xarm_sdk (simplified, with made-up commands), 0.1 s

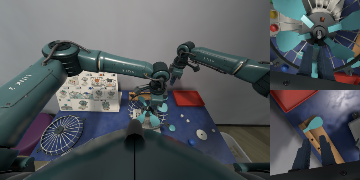R 533 -239 990, 0 1 -100, -94 33 0, 19. L 360 -101 983, -2 -6 -100, 99 -12 -2, 11. Base. Head 0 48. Camera 108 0 1387, 67 0 -74, 0 -100 0
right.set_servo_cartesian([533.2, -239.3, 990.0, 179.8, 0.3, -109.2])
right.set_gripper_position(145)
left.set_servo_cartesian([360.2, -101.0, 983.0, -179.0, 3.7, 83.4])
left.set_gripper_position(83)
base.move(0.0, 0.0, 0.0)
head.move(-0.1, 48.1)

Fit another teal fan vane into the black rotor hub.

left.set_servo_cartesian([360.8, -100.1, 981.0, -178.7, 3.2, 83.4])
left.set_gripper_position(0)
base.move(0.1, 0.1, 0.0)
